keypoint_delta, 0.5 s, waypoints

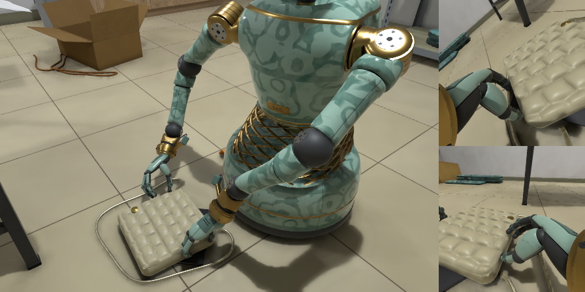R -173 673 723, 30 71 -63, -88 -5 -47, 39, tips 7 14 104, 23 63 104, 3 68 105. L -53 679 538, -8 98 18, 78 -5 62, 53, tips 5 -9 104, 13 -76 105, 3 -72 105. Camera 728, 0 57 82, 100 0 0

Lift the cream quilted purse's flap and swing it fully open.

R499506492497497499524505514t527505497i492498502m500500500 L499501508504498505495499501t508502501i505504500m500500500
